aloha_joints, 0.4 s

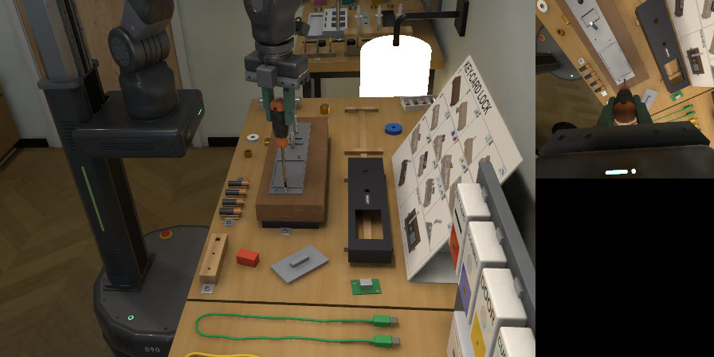R joints 35 36 75 0 69 -101, 460 -361 245, 0 0 -100, 91 -41 0, 31. Torso joints 486. Camera 584 -1263 721, -14 81 -56, 99 12 -8
[0.612, 0.631, 1.301, 0.001, 1.206, -1.761, 0.28, 0.486]

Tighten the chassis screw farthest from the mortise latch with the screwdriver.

[0.612, 0.641, 1.308, -0.001, 1.191, -1.292, 0.20, 0.486]
